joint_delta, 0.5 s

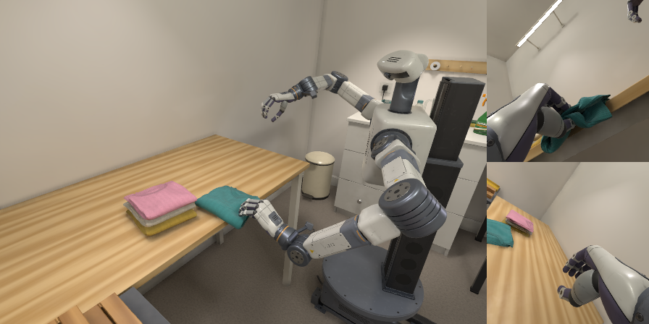R joints 116 39 -95 115 -118 43 -122, 547 14 987, 37 31 -88, 67 57 48, 27, tips 15 26 124, 21 67 125, 4 68 126, -12 68 122, -27 70 109. L joints 38 96 -85 108 79 65 -1, 482 446 791, 91 -26 -31, -30 9 -95, 4, tips 16 -36 125, 21 -56 127, 3 -54 126, -12 -49 122, -28 -49 109. Torso joints 471. Base. Camera 207 1147 1315, 34 -84 -42, -92 -38 1

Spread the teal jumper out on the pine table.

R500500500500500500500499t500500500i500500500m500500500r500500500l500499500 L520568549556516379530496t504463482i498525489m501512494r501505498l500500500 B500500500
